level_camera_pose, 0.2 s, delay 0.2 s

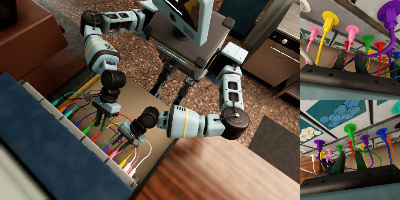R -162 671 208, -29 69 -66, -76 26 60, 28. L -92 745 143, -63 66 -41, -73 -33 60, 28. Base. Camera 899, 6 89 45, 100 -7 0
R459668302471569434424526560028 L477686286437566459427467560028 B500500500

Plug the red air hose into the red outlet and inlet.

R467655319472572436420519556028 L484674298441570460428477565028
